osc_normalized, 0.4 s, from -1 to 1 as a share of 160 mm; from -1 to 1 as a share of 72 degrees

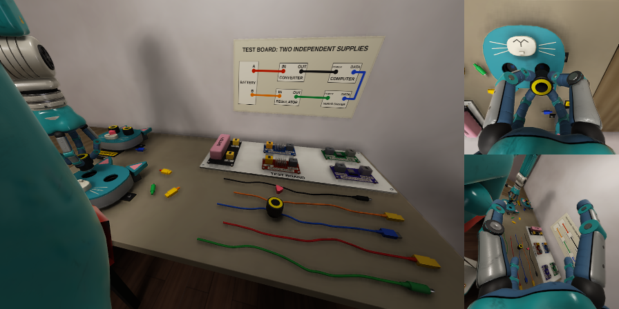R 288 -111 453, 2 98 -18, 99 -4 -11, 126, tips 0 -73 123, 72 0 123, 0 72 123, -72 0 123. L 97 569 98, 1 0 -100, -98 19 -1, 30, tips 0 22 123, 22 0 123, 0 -22 123, -22 0 122. Base. Head 46 31. Camera 138 65 309, 60 61 -52, 72 -70 0

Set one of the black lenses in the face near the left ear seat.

[0.000, 0.000, 0.000, 0.000, 0.000, 0.000, -1.00, 0.000, 0.000, 0.000, 0.000, 0.000, 0.000, 0.000, 0.000, 0.000, 0.000, 0.000, 0.000, -0.005, 0.001, -0.033, 0.000, 0.000, 0.000, 0.75, 0.000, 0.000, 0.000, 0.000, 0.000, 0.000, 0.000, 0.000, 0.000, 0.000, 0.000, 0.000, 0.000, 0.000, 0.000, 0.000, 0.000]
